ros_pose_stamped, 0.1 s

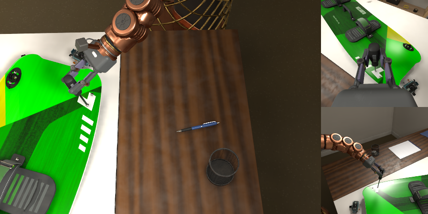R 754 301 216, 83 -22 -51, -20 -98 9, 26. Camera 954 838 1082, -32 -33 -89, -69 72 -1
pose: {position: {x: 0.7538, y: 0.3013, z: 0.2164}, orientation: {x: 0.865, y: -0.067, z: 0.489, w: 0.088}}
gripper: {position: 0.0265}

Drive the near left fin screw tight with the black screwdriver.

pose: {position: {x: 0.7529, y: 0.3016, z: 0.2163}, orientation: {x: 0.852, y: -0.134, z: 0.487, w: 0.137}}
gripper: {position: 0.0011}
